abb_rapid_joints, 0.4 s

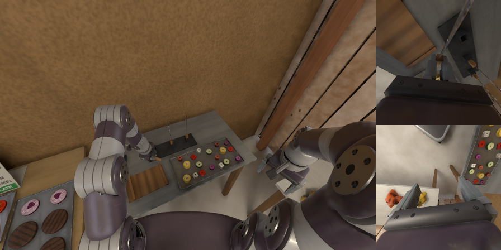R joints 32 -4 -2 142 0 44 18, 248 -306 385, 0 -1 -100, 76 65 0, 94. L joints 7 47 21 96 -118 -9 5, 490 214 126, 22 -11 -97, 93 -26 24, 15. Torso joints 835. Base. Camera 22 1 910, 68 1 -73, 1 -100 0
T_ROB_R: MoveAbsJ [32.0,-4.5,-2.0,141.9,-0.2,44.2,17.8], vmax, fine, tool0;
T_ROB_R: g_MoveTo 94.0;
T_ROB_L: MoveAbsJ [7.5,46.7,21.4,95.9,-117.8,-9.0,5.5], vmax, fine, tool0;
T_ROB_L: g_MoveTo 14.9;
Set_torso [834.5];
Set_base [0.0,0.0,0.0];

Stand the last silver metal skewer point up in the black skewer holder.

T_ROB_R: MoveAbsJ [32.0,-4.5,-2.0,141.9,-0.1,44.2,17.7], vmax, fine, tool0;
T_ROB_L: MoveAbsJ [-1.4,42.1,28.4,95.0,-124.1,9.7,-1.5], vmax, fine, tool0;
T_ROB_L: g_MoveTo 5.2;
Set_base [-0.1,-0.1,0.0];
